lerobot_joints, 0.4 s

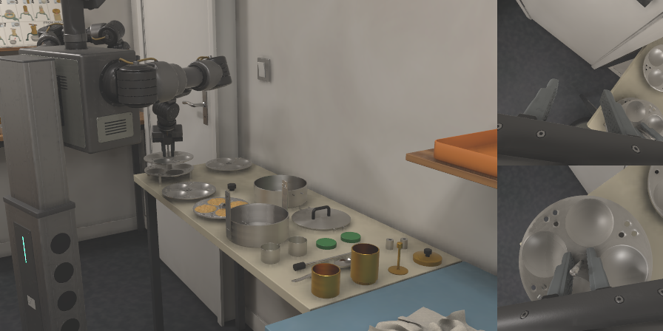R joints 90 -10 -108 89 -54 -19 -45, 486 155 896, 27 35 -90, 78 -63 0, 20. L joints 112 58 -98 117 -84 -8 -24, 540 395 1077, 42 6 -91, 14 -99 0, 60. Torso joints 752. Base. Camera -838 -1536 1455, 69 66 -28, 69 -72 -1
{"right_j1.pos": 89.8, "right_j2.pos": -10.0, "right_j3.pos": -107.5, "right_j4.pos": 89.2, "right_j5.pos": -54.2, "right_j6.pos": -19.0, "right_j7.pos": -44.9, "right_grip.pos": 18, "left_j1.pos": 111.6, "left_j2.pos": 58.0, "left_j3.pos": -98.2, "left_j4.pos": 116.8, "left_j5.pos": -83.8, "left_j6.pos": -8.1, "left_j7.pos": -23.9, "left_grip.pos": 54, "t1.pos": 751.7, "forward.pos": 0.0, "left.pos": 0.0, "turn_left.pos": 0.0}

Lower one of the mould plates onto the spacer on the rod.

{"right_j1.pos": 88.4, "right_j2.pos": -10.0, "right_j3.pos": -108.4, "right_j4.pos": 88.7, "right_j5.pos": -53.0, "right_j6.pos": -20.4, "right_j7.pos": -45.6, "right_grip.pos": 32, "left_j1.pos": 111.6, "left_j2.pos": 58.0, "left_j3.pos": -98.2, "left_j4.pos": 116.8, "left_j5.pos": -83.8, "left_j6.pos": -8.1, "left_j7.pos": -23.9, "left_grip.pos": 54, "t1.pos": 751.7, "forward.pos": 0.1, "left.pos": 0.0, "turn_left.pos": 0.0}
